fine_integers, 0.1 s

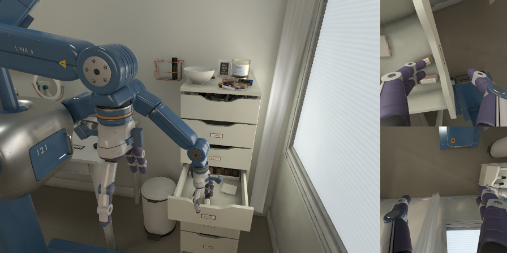R 547 -225 466, 0 0 -100, 0 100 0, 126, tips 0 -75 146, 12 74 147, -12 74 147. L 678 151 123, 13 4 -99, -31 -95 -7, 82, tips 0 56 146, 12 -42 147, -12 -44 147. Camera 730 -550 760, -15 90 -41, 98 17 2
54678,-22532,46597,-1,-31385,-2,12610,0,-7488,14559,1151,7362,14674,-1151,7362,14674,67815,15097,12342,-30401,4921,-1851,8188,0,5630,14579,1151,-4161,14667,-1152,-4374,14676

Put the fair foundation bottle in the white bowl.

54687,-22529,46594,-1,-31401,0,12610,0,-7487,14560,1152,7360,14675,-1151,7360,14675,66917,16402,13004,-29994,7446,-1220,6496,0,4630,14579,1152,-3661,14667,-1151,-3274,14676
